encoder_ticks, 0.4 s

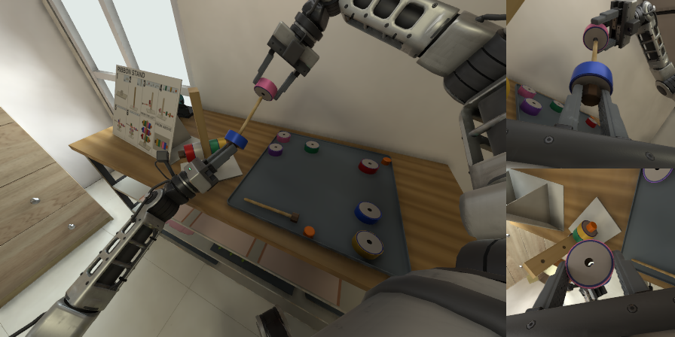R joints 112 54 -92 78 -60 81 58, 536 -250 278, 25 49 -83, -43 -71 -55, 56. L joints 32 13 -48 90 -37 27 -79, 471 -116 160, 26 -90 35, -91 -11 39, 22. Torso joints 334. Base. Head -23 42. Camera 117 -33 414, 69 -29 -67, -39 -92 0
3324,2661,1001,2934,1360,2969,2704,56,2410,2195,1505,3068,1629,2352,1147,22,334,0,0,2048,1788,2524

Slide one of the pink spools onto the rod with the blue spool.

3322,2668,999,2964,1353,2955,2721,46,2410,2195,1506,3068,1629,2352,1147,0,334,0,0,2048,1787,2524
